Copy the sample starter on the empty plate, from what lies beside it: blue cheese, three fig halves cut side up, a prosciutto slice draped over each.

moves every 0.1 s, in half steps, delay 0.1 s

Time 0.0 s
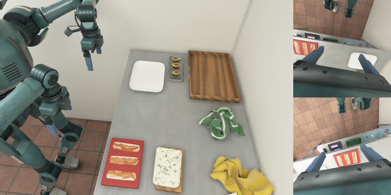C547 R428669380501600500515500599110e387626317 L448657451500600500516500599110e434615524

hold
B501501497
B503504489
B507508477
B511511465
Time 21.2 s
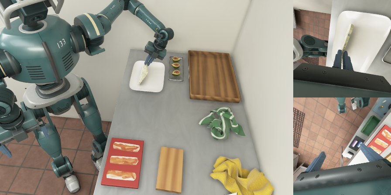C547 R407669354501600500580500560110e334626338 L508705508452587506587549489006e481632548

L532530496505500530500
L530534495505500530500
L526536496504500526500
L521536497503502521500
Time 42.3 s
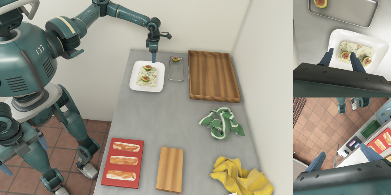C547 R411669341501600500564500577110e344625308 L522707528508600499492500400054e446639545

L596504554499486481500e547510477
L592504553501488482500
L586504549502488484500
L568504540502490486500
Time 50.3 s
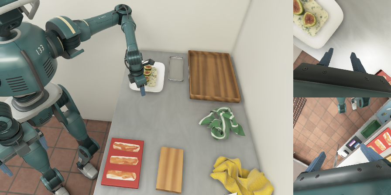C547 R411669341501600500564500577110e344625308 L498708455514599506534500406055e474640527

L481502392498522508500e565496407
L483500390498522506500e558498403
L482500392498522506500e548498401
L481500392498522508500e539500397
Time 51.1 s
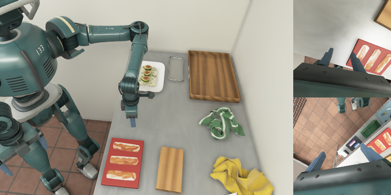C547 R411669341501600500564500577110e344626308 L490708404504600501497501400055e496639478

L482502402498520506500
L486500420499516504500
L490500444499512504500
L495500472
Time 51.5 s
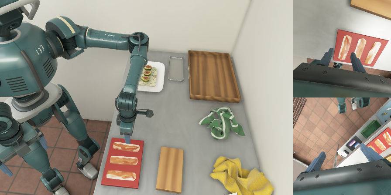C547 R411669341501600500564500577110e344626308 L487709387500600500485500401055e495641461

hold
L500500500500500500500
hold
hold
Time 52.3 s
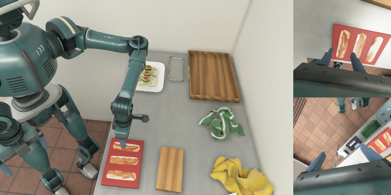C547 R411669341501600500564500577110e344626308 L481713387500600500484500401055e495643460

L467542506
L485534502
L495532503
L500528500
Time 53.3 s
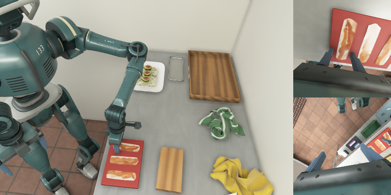C547 R411669341501600500564500577110e344626308 L475725388500600500484500401055e494649458

L500504500
hold
hold
L500504500
L500506500
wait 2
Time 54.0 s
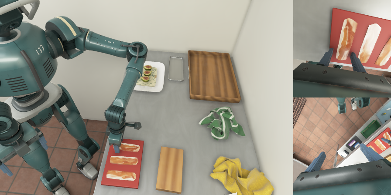C547 R411669341501600500564500577110e344626308 L475725388500600500484500401055e494649458

L500502500
L500498500500500500460
L500498500498500499460
L500498500498500499460
L500500500500500500465
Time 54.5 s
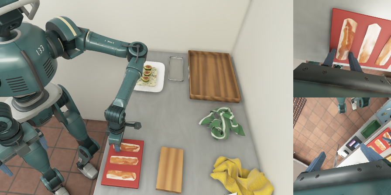C547 R411669341501600500564500577110e344626308 L475725388500600500484500401037e494649458

hold
hold
hold
hold
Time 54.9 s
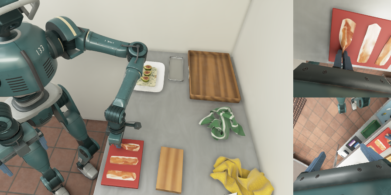C547 R411669341501600500564500577110e344626308 L475725388500600500484500401004e494649458

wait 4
L500496500e501492498
L502476499e503478503
L507452498
L510432501
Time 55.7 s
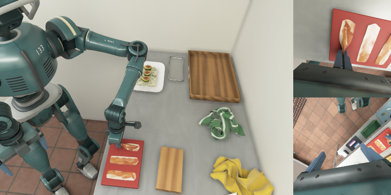C547 R411669341501600500564500577110e344626308 L476722388500600500484500401004e494646458

L514420504
L520418526
L526424552
L531450580
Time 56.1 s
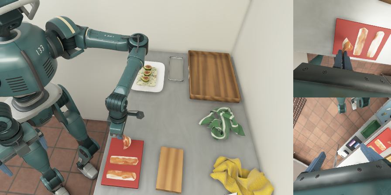C547 R411669341501600500564500577110e344626308 L479705391500600500484500401004e496638466

L530480599
L530496607
L530500607
L528502606
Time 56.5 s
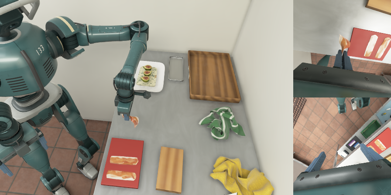C547 R411669341501600500564500577110e344626308 L485700410500600500484500401004e495637484

L528504606
L528502608
L530502609
L530502607500500500500
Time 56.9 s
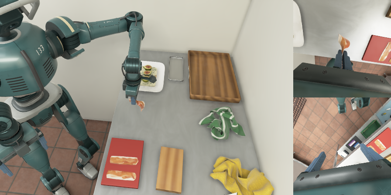C547 R411669341501600500564500577110e344626308 L492700436500600500484500401004e484638514

L529502605
L529500605
L530500607
L530502607
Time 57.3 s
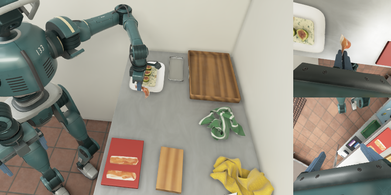C547 R411669341501600500564500577110e344626308 L498700460500600499484499401004e468639532

Re500498500 L528502606e431510552
L530500607
L530502607
L530502609
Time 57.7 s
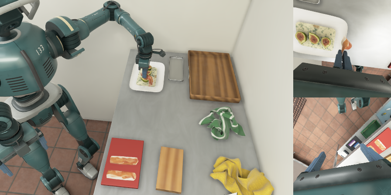C547 R411669341501600500564500577110e344625308 L505700484500600500484499401004e454640541

L529500605501498498500
L527500602e461504517
L527502596e470510511
L523502580
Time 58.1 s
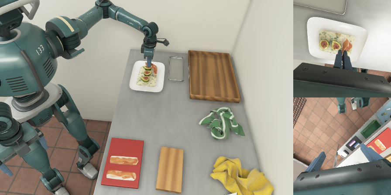C547 R411669341501600500564500577110e344625308 L510701504500600500485500401004e446641545

L517502562
L511500544
L508498527
L505500512
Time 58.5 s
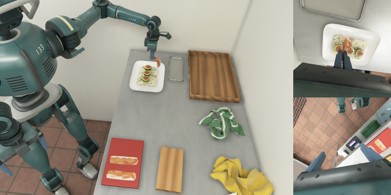C547 R411669341501600500564500577110e344625308 L514701519500600500485500401004e443641546

hold
L500500500
hold
hold
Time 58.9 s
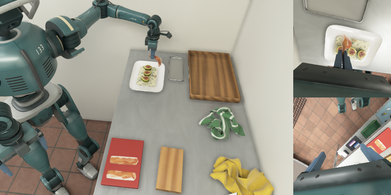C547 R411669341501600500564500577110e344625308 L514701520500600500485500401004e443641546

hold
hold
hold
hold
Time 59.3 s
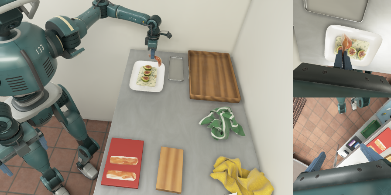C547 R411669341501600500564500577110e344625308 L514701520500600500485500401004e443641546

hold
hold
hold
hold
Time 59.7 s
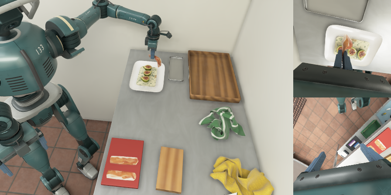C547 R411669341501600500564500577110e344625308 L514701520500600500485500401004e443641546

hold
hold
hold
hold
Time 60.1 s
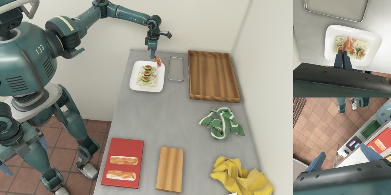C547 R411669341501600500564500577110e344625308 L514701520500600500485500401004e443641546

hold
hold
hold
hold
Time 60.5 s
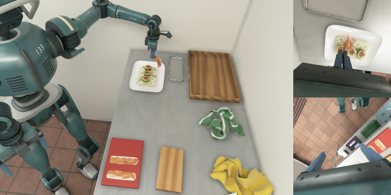C547 R411669341501600500564500577110e344625308 L514701520500600500485500401004e443641546

hold
hold
hold
hold
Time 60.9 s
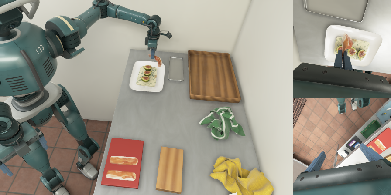C547 R411669341501600500564500577110e344625308 L514701520500600500485500401004e443641546

hold
hold
hold
hold
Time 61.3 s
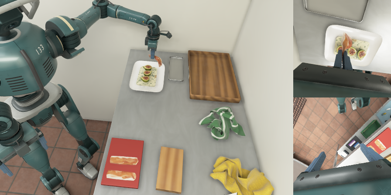C547 R411669341501600500564500577110e344625308 L514701520500600500485500401004e443641546

hold
hold
hold
hold
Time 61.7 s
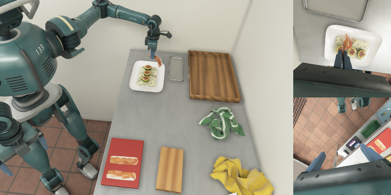C547 R411669341501600500564500577110e344625308 L514701520500600500485500401004e443641546

hold
hold
hold
hold
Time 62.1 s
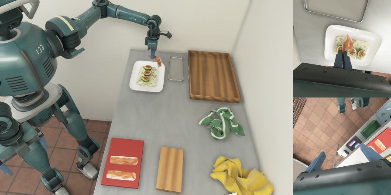C547 R411669341501600500564500577110e344625308 L514701520500600500485500401004e443641546

hold
hold
hold
hold
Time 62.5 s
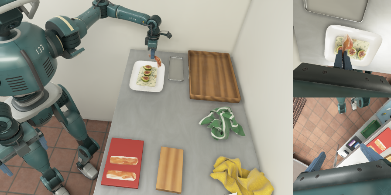C547 R411669341501600500564500577110e344625308 L514701520500600500485500401004e443641546

hold
hold
hold
hold
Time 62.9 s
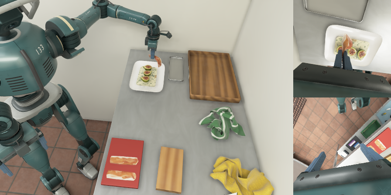C547 R411669341501600500564500577110e344625308 L514701520500600500485500401004e443641546

L498504499
L487520501500492500500
L477536502500486500500
L468546504500484500500e478508507
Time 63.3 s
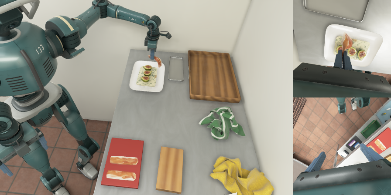C547 R411669341501600500564500577110e344625308 L513704520500600500489500401004e441641546

L464548505500484500500
L462542503500488500500
L462534505
L467528506
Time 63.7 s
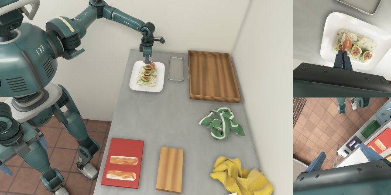C547 R411669341501600500564500577110e344626308 L506712521500600500498500400004e437642548

L476524504500500500526
L485516500
hold
hold
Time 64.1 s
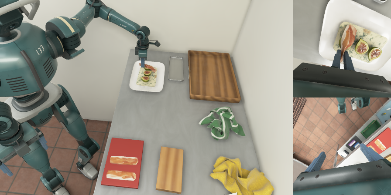C547 R411669341501600500564500577110e344625308 L500718522500600500499500400020e433641549

hold
hold
hold
hold
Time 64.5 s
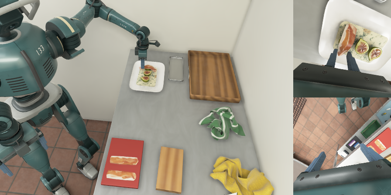C547 R411669341501600500564500577110e344626308 L500718522500600500499500400030e433641549

hold
hold
L500470500e494504500
L498442491500500500525e489504501
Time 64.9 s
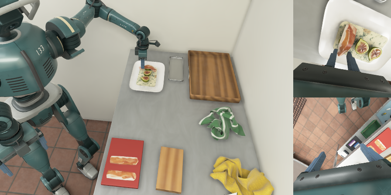C547 R411669341501600500564500577110e344625308 L500717522500600500499500400030e432642549

L495444457
L492460419
L489478398499502502500
L489494390e555502485
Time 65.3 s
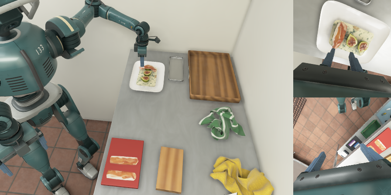C547 R411669341501600500564500577110e344625308 L499706510501600500499500400054e436641548

L488502387e565502482
L490502388e575498472
L488502387500502500500e581496465
L490502388e583496458
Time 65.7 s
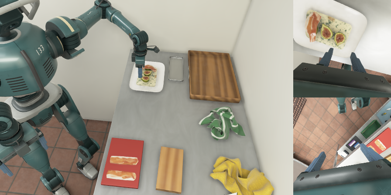C547 R411669341500600500564500577110e344625308 L497706488500600500498500400055e448641544

L487502389e588496446
L490502388
L488502387
L488502387498502501500
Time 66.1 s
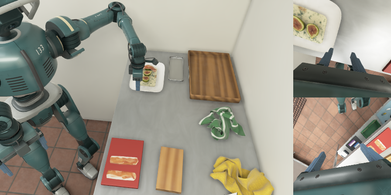C547 R411669341501600500564500577110e344625308 L495707463500600501497501400055e467640533

L490502388
L490502388
L487500389500502500500
L488500387e553494390
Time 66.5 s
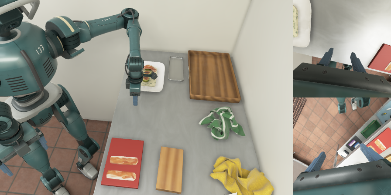C547 R411669341501600500564500577110e344625308 L492707439500600500496500400055e485639513

L490502388e542494387
L490502388e531498390
L490502388e521500388
L490500388498502499500
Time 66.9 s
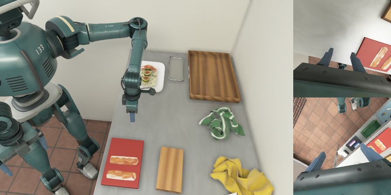C547 R411669341501600500564500577110e344625308 L490708414500600500495500400055e494638488

L490500388
L487502389500502500500
L489502392
L490502396
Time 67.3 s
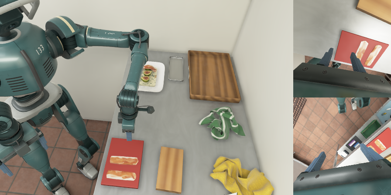C547 R411669341501600500564500577110e344625308 L487708386500600501494501400055e494640457

L491500415
L495500441
L499500471
hold
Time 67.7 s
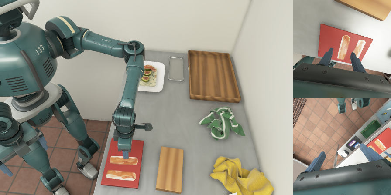C547 R411669341501600500564500577110e344625308 L485708370500600501494501400055e490641444

hold
hold
hold
L481518503500502500500
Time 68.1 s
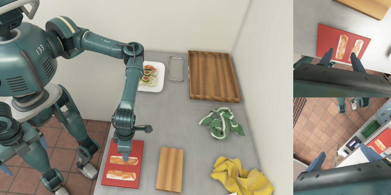C547 R411669341501600500564500577110e344625308 L486708370500600500494500400055e491641444

L460536504
L448548503
L448550503
L460546504500502500500
